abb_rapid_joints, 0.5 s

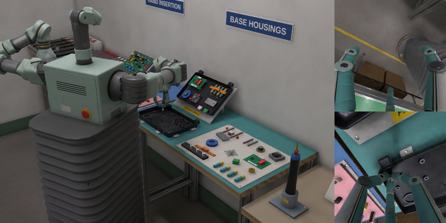R joints 83 4 -97 54 -121 95 13, 601 -14 815, 0 0 -100, -99 -17 0, 8, tips 0 -11 146, 10 6 146, -10 6 146. L joints 113 97 -79 139 -127 151 -71, 219 422 1041, 0 0 -100, 56 -83 0, 142, tips 0 82 147, 71 -41 147, -71 -41 147. Torso joints 330. Base. Camera -1076 -987 1711, 78 44 -44, 48 -88 -2
T_ROB_R: MoveAbsJ [82.7,3.6,-96.9,54.4,-120.8,95.5,12.7], vmax, fine, tool0;
T_ROB_R: g_MoveTo 7.6;
T_ROB_R: Set_thumb [0.0,-11.4,146.0];
T_ROB_R: Set_index [10.4,5.9,146.3];
T_ROB_R: Set_middle [-10.5,5.9,146.2];
T_ROB_L: MoveAbsJ [113.4,96.7,-79.0,138.6,-127.4,150.8,-71.3], vmax, fine, tool0;
T_ROB_L: g_MoveTo 142.1;
T_ROB_L: Set_thumb [0.0,82.0,146.6];
T_ROB_L: Set_index [71.1,-41.0,146.5];
T_ROB_L: Set_middle [-71.1,-41.0,146.5];
Set_torso [329.8];
Set_base [0.0,0.0,0.0];

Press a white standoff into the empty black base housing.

T_ROB_R: MoveAbsJ [81.9,3.3,-97.0,53.6,-121.0,94.7,12.7], vmax, fine, tool0;
T_ROB_R: g_MoveTo 0.0;
T_ROB_R: Set_thumb [0.0,-3.3,141.7];
T_ROB_R: Set_index [0.2,-0.6,139.9];
T_ROB_R: Set_middle [-0.1,-0.5,139.9];
Set_base [0.0,0.1,0.0];
